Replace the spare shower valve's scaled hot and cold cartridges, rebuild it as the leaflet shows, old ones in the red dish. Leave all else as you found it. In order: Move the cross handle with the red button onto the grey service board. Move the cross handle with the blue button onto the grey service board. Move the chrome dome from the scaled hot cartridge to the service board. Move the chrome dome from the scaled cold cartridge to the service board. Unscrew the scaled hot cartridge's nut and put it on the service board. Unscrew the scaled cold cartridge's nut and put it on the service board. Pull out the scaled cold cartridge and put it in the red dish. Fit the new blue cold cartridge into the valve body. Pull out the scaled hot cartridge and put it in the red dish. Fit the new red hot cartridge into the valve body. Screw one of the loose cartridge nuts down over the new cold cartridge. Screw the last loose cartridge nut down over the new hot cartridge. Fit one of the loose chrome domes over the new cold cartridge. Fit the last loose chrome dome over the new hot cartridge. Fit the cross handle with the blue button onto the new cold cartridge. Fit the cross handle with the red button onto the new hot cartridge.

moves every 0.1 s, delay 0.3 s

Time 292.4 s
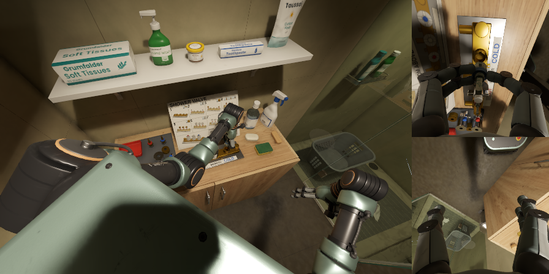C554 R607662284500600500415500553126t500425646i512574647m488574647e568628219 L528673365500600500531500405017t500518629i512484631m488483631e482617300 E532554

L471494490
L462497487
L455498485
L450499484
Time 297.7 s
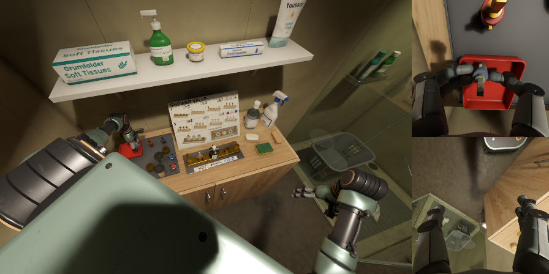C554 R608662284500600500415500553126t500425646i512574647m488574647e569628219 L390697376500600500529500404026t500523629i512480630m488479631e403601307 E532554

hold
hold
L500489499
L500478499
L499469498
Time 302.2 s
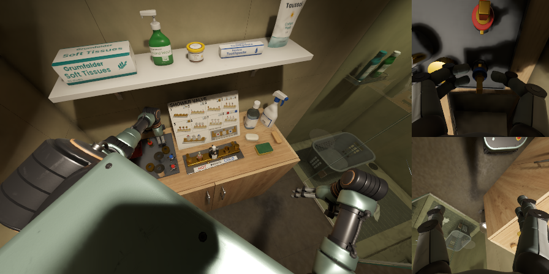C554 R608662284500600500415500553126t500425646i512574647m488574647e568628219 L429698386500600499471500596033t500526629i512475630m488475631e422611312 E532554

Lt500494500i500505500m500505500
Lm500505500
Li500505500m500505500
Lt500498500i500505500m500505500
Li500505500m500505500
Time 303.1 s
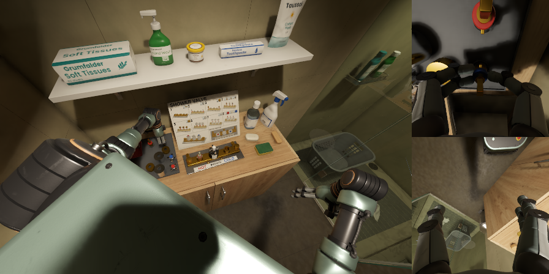C554 R608662284500600500415500553126t500425646i512574647m488574647e568628219 L429698386500600500471500596019t500520629i512484630m488483631e422611312 E532554

Lt500497499i500500499m500502499
Lt500495498i500501498m500504499
Li500500499
Lt500496499i500501499
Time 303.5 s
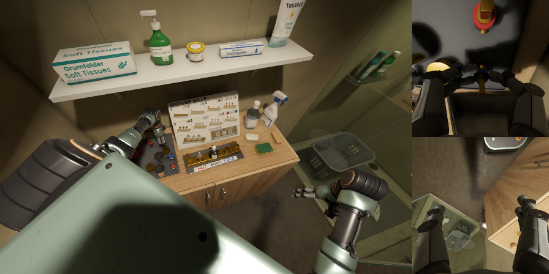C554 R608662284500600500415500553126t500425646i512574647m488574647e568628219 L429698386500600500471500596019t500522629i512488631m488484630e422611312 E532554

Li500502499m500504498
Lt500496499m500505498
Li500503499
L500497499
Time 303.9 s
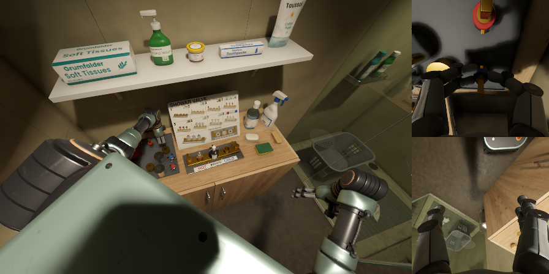C554 R608662284500600500415500553126t500425646i512574647m488574647e568628219 L429698386500600500471500596017t500520629i512488630m488484631e422611312 E532554

L500490499
L500483499
L504479496
L509479491
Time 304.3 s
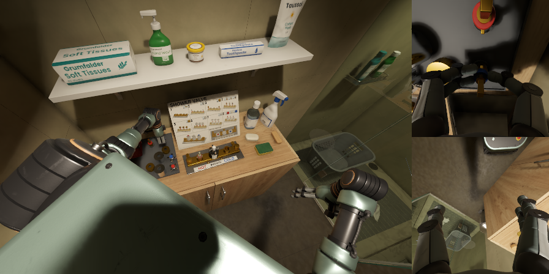C554 R608662284500600500415500553126t500425646i512574647m488574647e568628219 L429697386500600500471500596017t500520629i512488630m488484631e421611311 E532554

L518478484
L528479477t500495498m500506497
L534480473t500494497i500503498m500507496
L540479469
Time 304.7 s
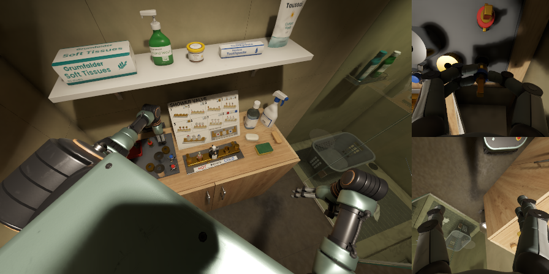C554 R608662284500600500415500553126t500425646i512574647m488574647e568628219 L431690385500600500471500596017t500520629i512488630m488484631e417610309 E532554

L541480468
L540480468
L540480469
L538481470
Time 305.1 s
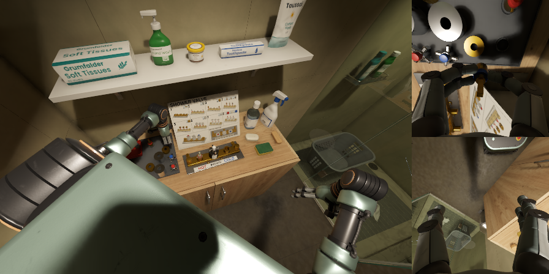C554 R608662284500600500415500553126t500425646i512574647m488574647e568628219 L445682374500600500471500596016t500520629i512488630m488484631e413613301 E532554

L534483475
L531486479
L530488484500499500500
L530490487
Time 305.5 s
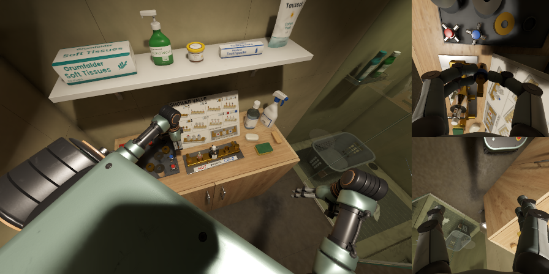C554 R608662284500600500415500553126t500425646i512574647m488574647e568628220 L462674361500600500471500596016t500520629i512488630m488484631e418619295 E532554

L529492492
L530493495
L532494498
L534495501
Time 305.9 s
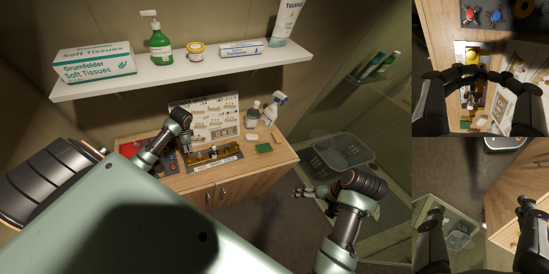C554 R608662284500600500415500553126t500425646i512574647m488574647e568628220 L475669354500600501470499595016t500520629i512488630m488484631e430625290 E532554

L537496506
L540498510
L545499512
L549499514
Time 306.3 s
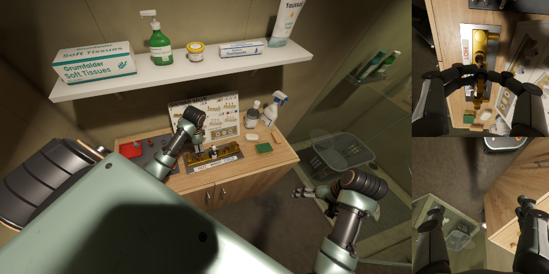C554 R608662284500600500415500553126t500425646i512574647m488574647e568628220 L491667354500600500470500595016t500520629i512488630m488484631e452628289 E532554

L551498515
L549499514500499499500
L540501511
L531504509
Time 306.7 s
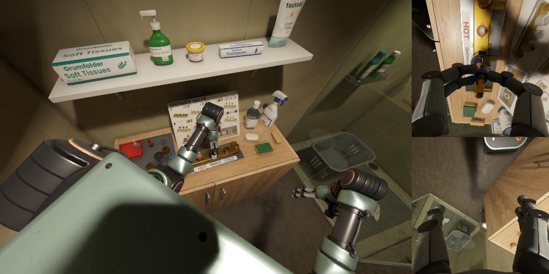C554 R607662284500600500415500553126t500425646i512574647m488574647e568628220 L508667359499600500470500595016t500520629i512488630m488484631e467625293 E532554

L520508505
L511510503i500503499m500508495
L504507501
hold
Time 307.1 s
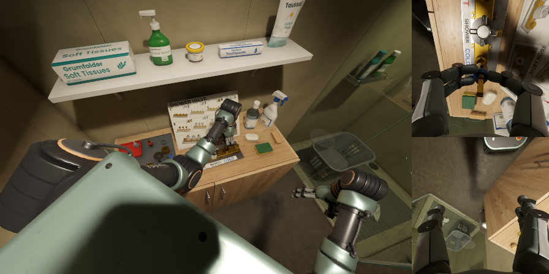C554 R607662284500600500415500553126t500425646i512574647m488574647e567628219 L526668364500600499469501595016t500520629i512488630m488484631e481618299 E532554

hold
hold
hold
hold
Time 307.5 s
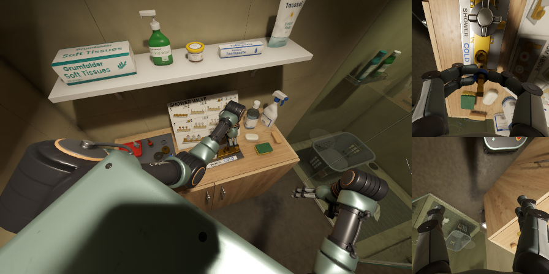C554 R607662284500600500415500553126t500425646i512574647m488574647e568628219 L529671365500600500469500595016t500520629i512488630m488484631e483616300 E532554

L498499499
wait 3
L499509499
L499521499
L499528499
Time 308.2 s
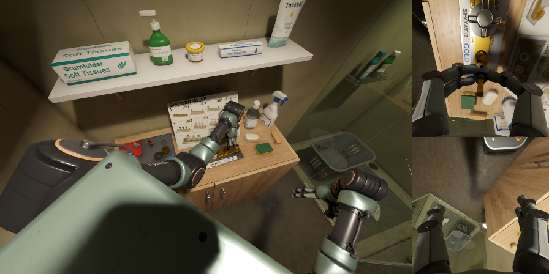C554 R607662284500600500415500553126t500425646i512574647m488574647e568628219 L529671365500600500469500595016t500520629i512488630m488484631e483616300 E532554

L499530499
L499526499
L499520499
L500516499
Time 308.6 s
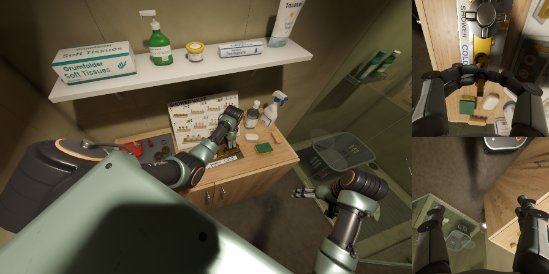C554 R607662284500600500415500553126t500425646i512574647m488574647e568628219 L529679365500600499469500595016t500520629i512488630m488484631e483616300 E532554

L499514499
L499508499
L499503499
hold
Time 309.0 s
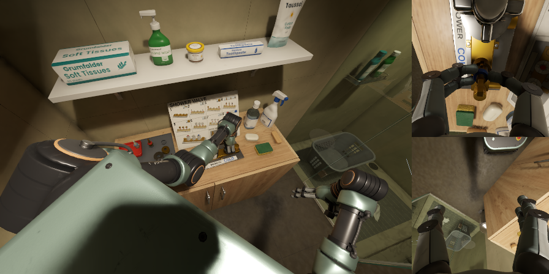C554 R607662284500600500415500553126t500425646i512574647m488574647e568628219 L529689365500600500469500595016t500520629i512488630m488484631e483616302 E532554

hold
Lt500497499i500501500m500504498
Lt500499500i500501500m500501500
Lt500502500i500498500m500498500
Lt500503500i500497500m500497500
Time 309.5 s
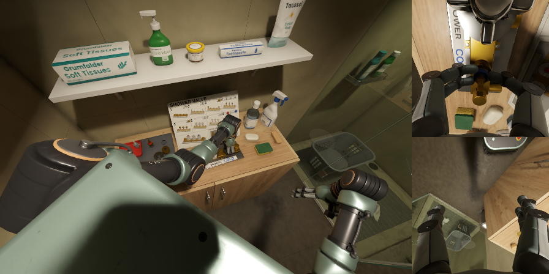C554 R607662284500600500415500553126t500425646i512574647m488574647e568628220 L529691365500600500469500595016t500520629i512488631m488484630e483615303 E532554

Lt500505500i500495500m500495500
Lt500505501i500490500m500494500
Lt500505501i500489500m500494500
Li500491500
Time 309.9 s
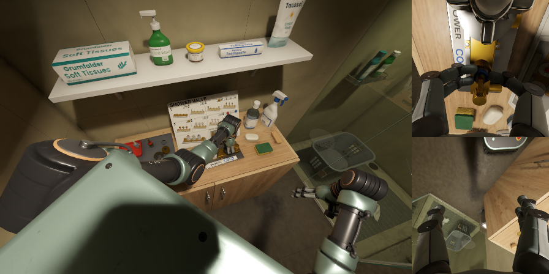C554 R607662284500600500415500553126t500425646i512574647m488574647e568628219 L529691365500600500469500595020t500522629i512487630m488482630e483615303 E532554

L499500499i500497500m500499500
Li500501500m500501500
Lt500501501
hold
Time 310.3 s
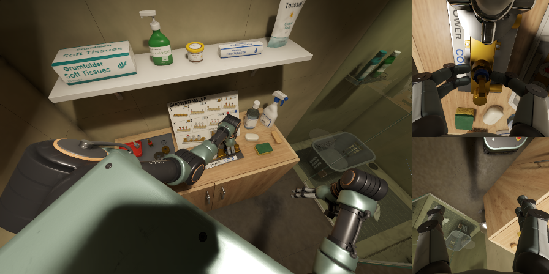C554 R607662284500600500415500553126t500425646i512574647m488574647e568628220 L529691365500600500469500595032t500525629i512476630m488476630e483615303 E532554

Lt500500502
L499500499500499500500
hold
L499500499500500500500
L499495499
L499487499
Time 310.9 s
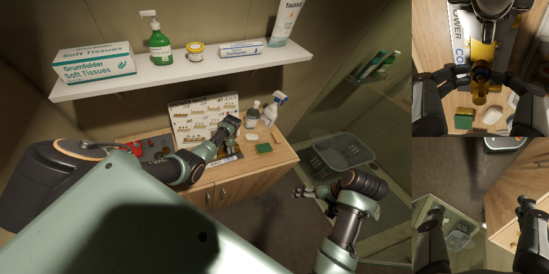C554 R607662284500600500415500553126t500425646i512574647m488574647e568628220 L529691365500600500468500595031t500525629i512478630m488477630e483615302 E532554

L499475499t500499500
L499465499t500497499
L499464499
L498470498t500496498i500502500m500502500
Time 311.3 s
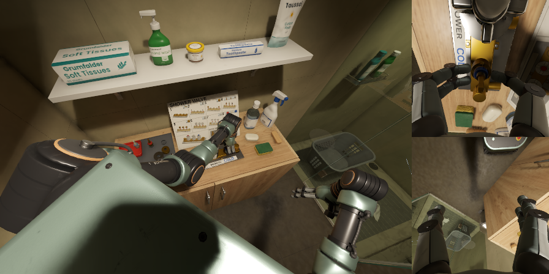C554 R607662284500600500415500553126t500425646i512574647m488574647e568628219 L529688365500600500468500595031t500526631i512478630m488477630e483616301 E532554

L494477497t500499499i500501500m500501500
L488482496t500497498i500503499m500502499
L479489494t500501500i500501500m500501500
L470493491t500498500i500502500m500502500
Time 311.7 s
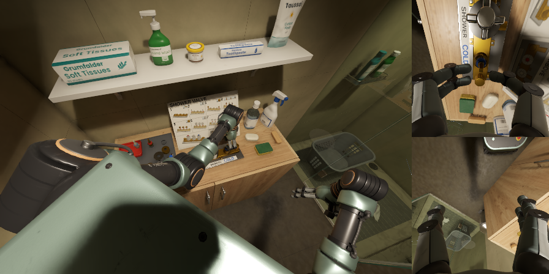C554 R607662284500600500415500553126t500425646i512574647m488574647e568628219 L528674365500600500468500595027t500522629i512478630m488478630e482617300 E532554

L462496488t500501501i500499501m500500501
L455498486
L453499485500501500500t500501501
L454500486
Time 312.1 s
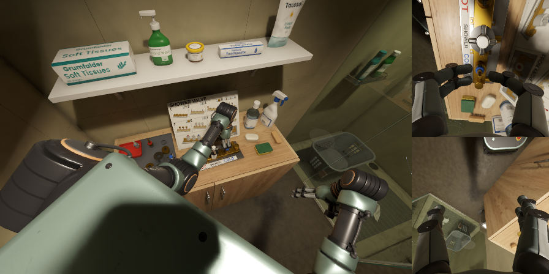C554 R607662284500600500415500553126t500425646i512574647m488574647e568628219 L518670362500600500468500595024t500521629i512480630m488480630e477621296 E532554

L458502487
L465504489
L474507492
L484510495
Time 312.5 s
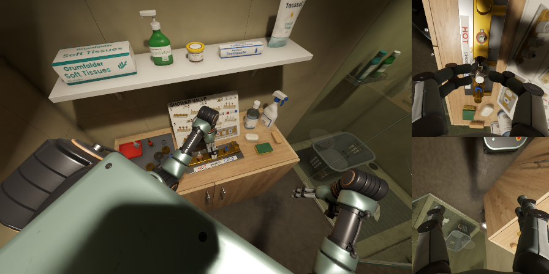C554 R607662284500600500415500553126t500425646i512574647m488574647e568628220 L499670356500600501469499595026t500522630i512479631m488479631e460627290 E532554

L492509497
L497505498
hold
L500499499
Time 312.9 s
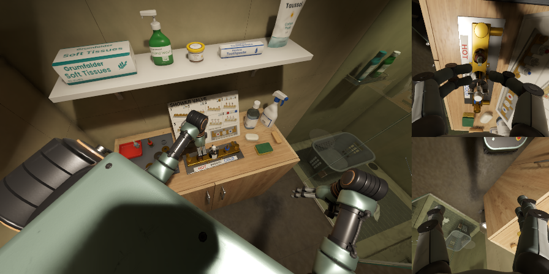C554 R608662284500600500415500553126t500425646i512574647m488574647e568628220 L490674354500600500469500595026t500522630i512479631m488479631e448629287 E532554

hold
hold
L500506499
L500515499
L499524499
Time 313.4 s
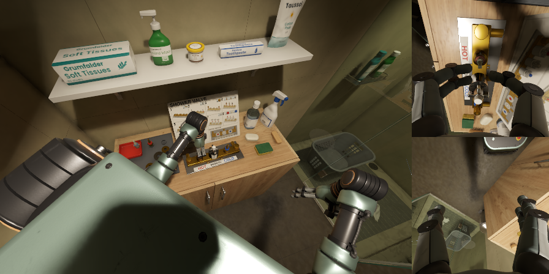C554 R608662284500600500415500553126t500425646i512574647m488574647e568628220 L489675353500600500469500595026t500522630i512479631m488479631e447629287 E532554

L499528499
L500526499
L500520499500500500500
L500514499
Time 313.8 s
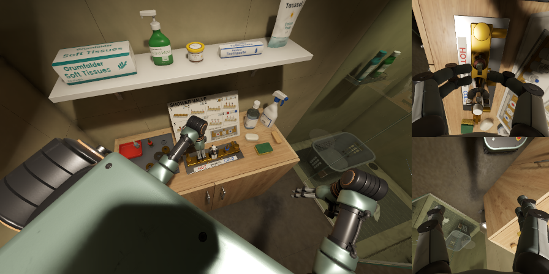C554 R607662284500600500415500553126t500425646i512574647m488574647e568628220 L489682353500600500469500595026t500522630i512479631m488479631e447629286 E532554

L500510499
L500505499
hold
hold
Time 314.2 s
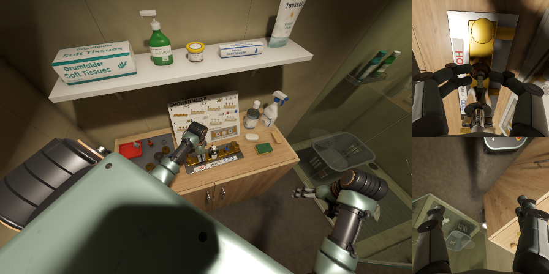C554 R607662284500600500415500553126t500425646i512574647m488574647e568628220 L489691353500600500469500595026t500522630i512479631m488479631e448629285 E532554

Lt500496500i500504500m500504500
Lt500495500
Li500504500m500504500
Lt500497501i500504501m500499501
Lt500501500i500501500m500501500
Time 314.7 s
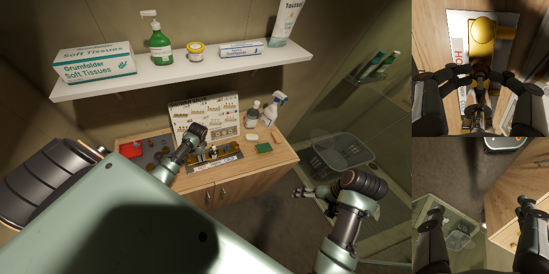C554 R608662285500600500415500553126t500425646i512574647m488574647e568628220 L490691354500600500469500595024t500521629i512480630m488480630e449629285 E532554

Lt500498498i500503499m500502499
Lt500496497i500504498m500505498
Lm500504498
Lt500494498i500505499m500504499
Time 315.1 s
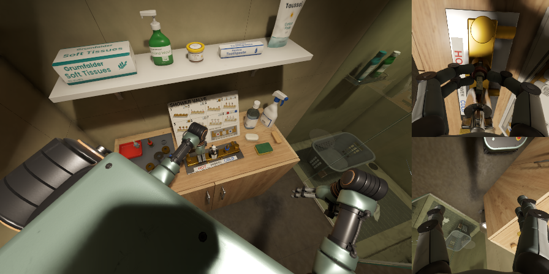C554 R608662285500600500415500553126t500425646i512574647m488574647e568628220 L490691354500600500469500595019t500519629i512483630m488483630e449629285 E532554

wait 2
L498492499i500505498m500505498
L498482499
L499474499
L499470498
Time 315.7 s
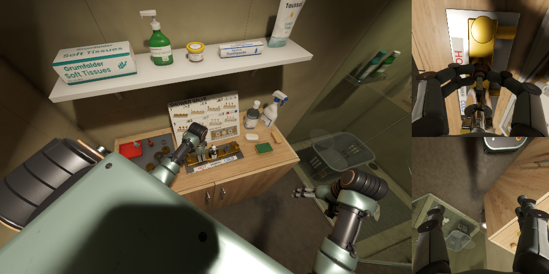C554 R608662285500600500415500553126t500425646i512574647m488574647e568628220 L490691353500600500469500595017t500518629i512483630m488484630e449629285 E532554

L498468498
L495468498
L489475496
L483484494500498500500
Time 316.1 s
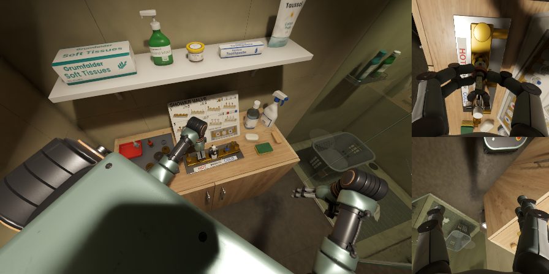C554 R607662284500600500415500553126t500425646i512574647m488574647e568628220 L489681353500600500469500595017t500518629i512483631m488483630e447629285 E532554

L476492494500496500500
L469497495500495500500
L459502498499493500500
L451505502499491500500
